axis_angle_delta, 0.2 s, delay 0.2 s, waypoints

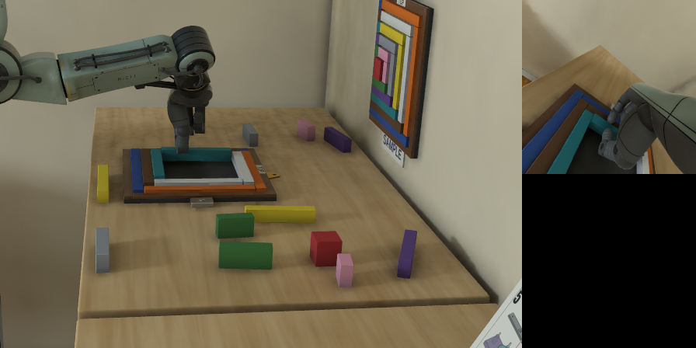R 199 371 21, 1 4 -100, -70 72 2, 6, tips 22 37 129, 24 70 131, 8 54 76, -13 51 67. Base. Camera 1295 -821 542, -57 75 -33, 79 61 5

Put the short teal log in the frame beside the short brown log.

position: 0.0 0.1 -0.4; rotation: 0.17 -0.44 0.88 0.3; gripper: 0.7; thumb: 0.0 -0.1 0.0; index: 0.0 0.1 0.0; middle: 0.0 0.0 0.0; ring: 0.0 0.0 0.0
base: 0.0 0.0 0.0
